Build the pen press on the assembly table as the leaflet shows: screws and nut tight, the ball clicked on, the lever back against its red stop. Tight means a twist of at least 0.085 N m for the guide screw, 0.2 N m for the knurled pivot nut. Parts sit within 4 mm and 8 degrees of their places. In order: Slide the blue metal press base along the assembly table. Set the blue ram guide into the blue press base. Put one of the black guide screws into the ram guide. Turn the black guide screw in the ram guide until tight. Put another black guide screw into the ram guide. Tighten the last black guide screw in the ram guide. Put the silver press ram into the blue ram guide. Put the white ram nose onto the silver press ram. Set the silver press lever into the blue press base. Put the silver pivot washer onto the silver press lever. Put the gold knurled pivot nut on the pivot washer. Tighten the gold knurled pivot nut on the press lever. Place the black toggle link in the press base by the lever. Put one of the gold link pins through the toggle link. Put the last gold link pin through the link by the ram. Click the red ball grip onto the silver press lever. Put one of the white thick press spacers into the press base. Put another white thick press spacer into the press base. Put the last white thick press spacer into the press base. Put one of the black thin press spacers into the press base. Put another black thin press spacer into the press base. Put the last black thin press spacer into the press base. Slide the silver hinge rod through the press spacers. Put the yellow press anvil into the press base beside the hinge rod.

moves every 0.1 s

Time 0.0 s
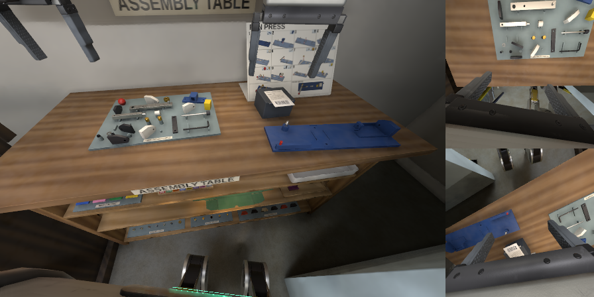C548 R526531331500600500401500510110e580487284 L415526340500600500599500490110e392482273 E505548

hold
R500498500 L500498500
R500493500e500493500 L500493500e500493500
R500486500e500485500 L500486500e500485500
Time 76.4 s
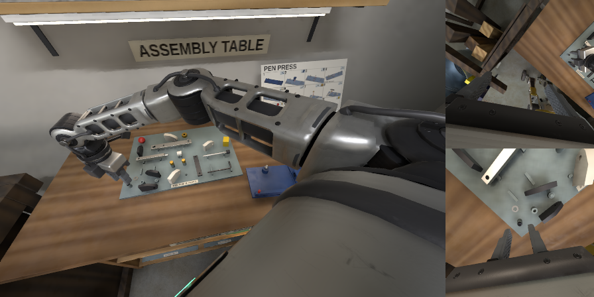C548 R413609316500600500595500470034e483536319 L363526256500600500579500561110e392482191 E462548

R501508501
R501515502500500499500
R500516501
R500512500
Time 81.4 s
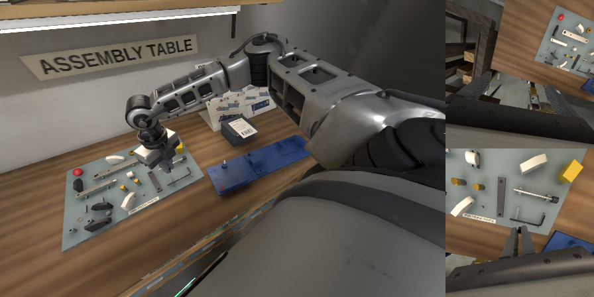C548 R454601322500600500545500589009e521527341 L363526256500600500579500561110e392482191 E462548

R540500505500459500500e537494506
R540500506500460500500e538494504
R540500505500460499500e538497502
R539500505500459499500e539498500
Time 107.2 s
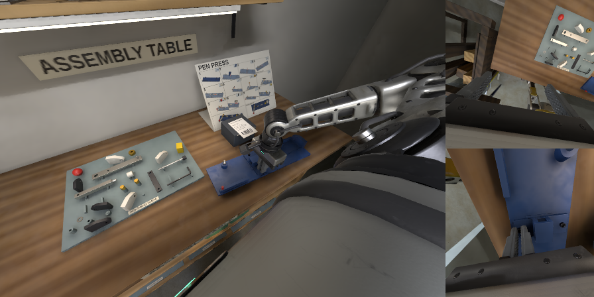C548 R533617331501600500459501591008e595529317 L363525256500600500579500561110e392482191 E462548

R498500499500554500500
R498500500500554500500
R498500500501555501500
R498500500501555501500
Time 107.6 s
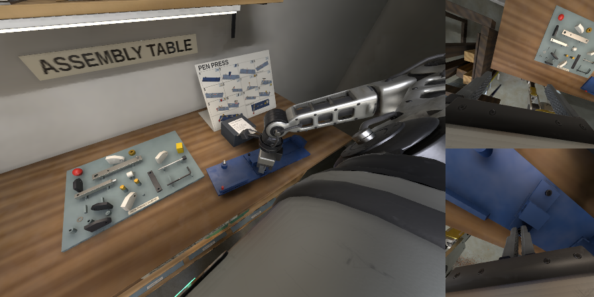C548 R533617331501600499541500591008e595529317 L363525256500600500579500561110e392482191 E462548

R498500500500554500500
R498500500500554500500
R498500501501554500500
R499500501501554500500
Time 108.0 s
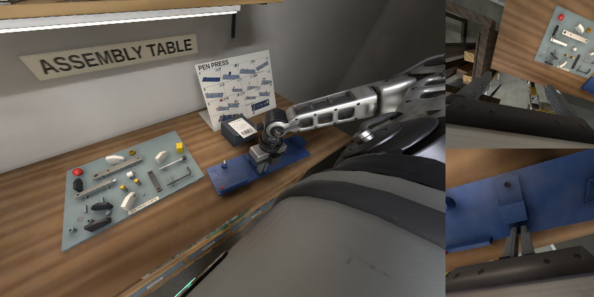C548 R533617331501600499595500532008e595529317 L363525256500600500579500561110e392482191 E462548

R499500501501555501500
R499500501501555500500
R499500501501554500500
R499500501501554500500
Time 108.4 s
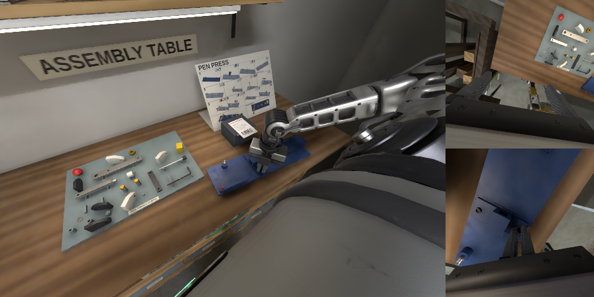C548 R532617331500600500587500451008e595529317 L363525256500600500579500561110e392482191 E462548

R499499501500555500500
R500499501500555500500
R500499501500554500500
R500499501501550500510
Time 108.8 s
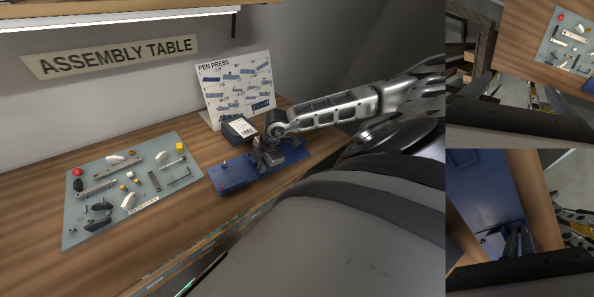C548 R532617331500600500524500403008e595529316 L363525256500600500579500561110e392482191 E462548

R500499500501532500500
R500499500500511500500
hold
R500501500500496500500
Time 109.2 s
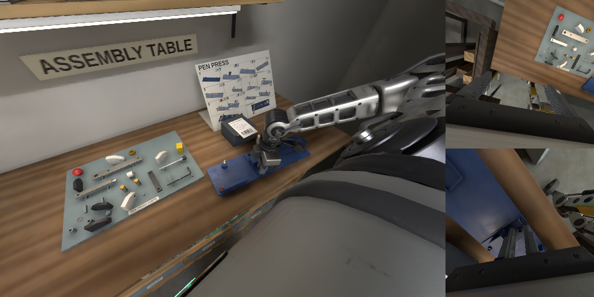C548 R532617331500600500506500400018e595528316 L363525256500600500579500561110e392482191 E462548

R500501500500477500500
R500500499499456500500
R500500499499447500500
R500500500500446500500
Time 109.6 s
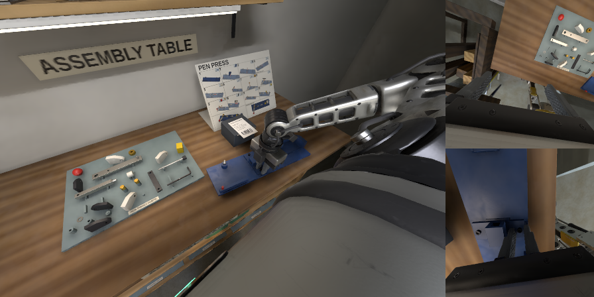C548 R532617331500600499565500424018e595529316 L363525256500600500579500561110e392482191 E462548

R500500500500445500500
R500500500500445500500
R500500500500446500500
R500500500500446500500
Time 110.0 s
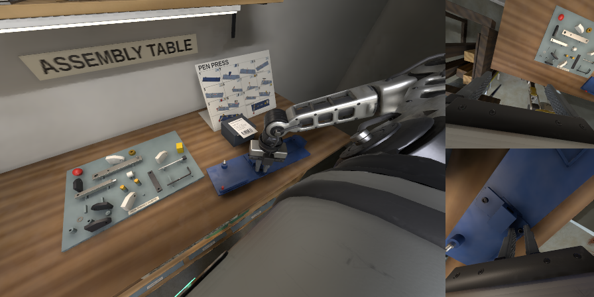C548 R532617331500600499600500497018e595529317 L363525256500600500579500561110e392482191 E462548

R500500500500445500500
R500500500500445500500
R500500500500446501500
R500500500500446501500
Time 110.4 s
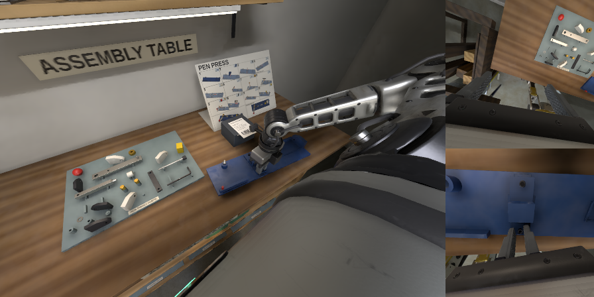C548 R532617331500600500570500572018e595529317 L363525256500600500579500561110e392482191 E462548

R500500500500446500500
R500500500500445500500
R501500500500445500500
R501500500500446500500
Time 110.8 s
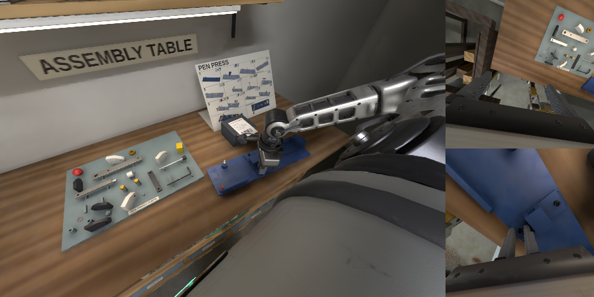C548 R533617331500600500494500600018e595529317 L363525256500600500579500561110e392482191 E462548

R500500500500446500500
R500500500500445500500
R500500500499445500500
R500500500500446500500
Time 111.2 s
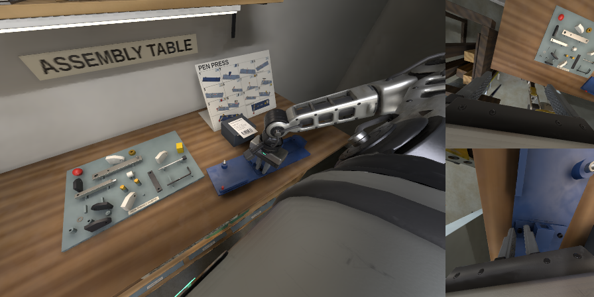C548 R532617331500600500422500562018e595529317 L363525256500600500579500561110e392482191 E462548

R500500500500446500500
R500500500500446500500
R500500500500446500500
R500500500500445500500
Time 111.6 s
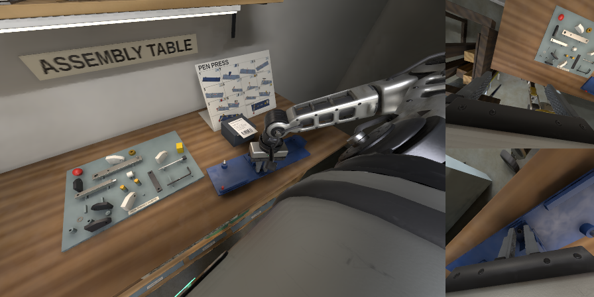C548 R532617331500600500401500484018e595528317 L363525256500600500579500561110e392482191 E462548

R500500500500445500500
R500500500500446500500
R500500500500446500500
R500500500500449500500
